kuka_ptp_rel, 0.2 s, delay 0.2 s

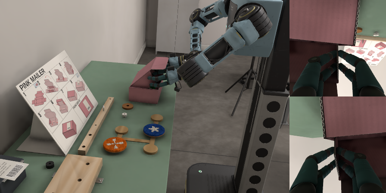R joints 57 50 -118 122 -35 -86 33, 452 -180 881, 96 -5 -29, 8 99 9, 0, tips 19 -11 129, 19 2 128, -19 6 130, -19 -6 130. L joints 50 18 -109 104 -27 -97 23, 452 15 878, 96 5 -29, -7 99 -8, 0, tips 19 6 131, 19 -7 130, -19 -6 130, -19 7 130. Torso joints 735. Base. Camera 325 1334 1432, 11 -89 -44, -99 -13 3

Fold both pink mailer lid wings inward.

L: PTP_REL {A1 -0.65, A2 0.59, A3 -1.17, A4 3.28, A5 -1.54, A6 -2.66, A7 -0.50}
L: GRIP(14.1)
L: SET_thumb({thumb_x 0.0, thumb_y 10.3, thumb_z 0.7})
L: SET_index({index_x 0.0, index_y -10.3, index_z 0.5})
L: SET_middle({middle_x 0.0, middle_y -10.6, middle_z 0.5})
L: SET_ring({ring_x 0.0, ring_y 10.1, ring_z 0.7})
